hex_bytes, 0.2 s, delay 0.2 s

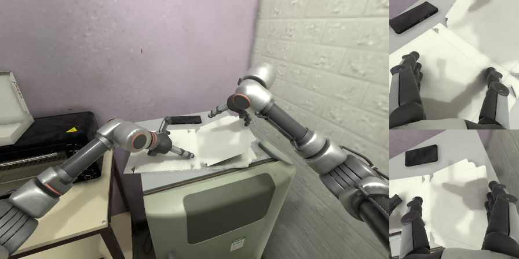R 139 327 632, -18 80 57, 98 15 9, 126, tips 0 -76 145, 23 74 147, 0 74 147, -23 73 147. L -71 430 577, 48 61 63, 74 11 -66, 126, tips 0 76 144, 23 -74 147, 0 -74 147, -23 -75 146. Base. Head -9 32. Camera 455, 0 52 85, 100 0 0

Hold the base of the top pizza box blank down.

8027FF7FB800800800000800800800800800800800800800800800800800800800800800800000800800800800800800800800800800800800800800800800800
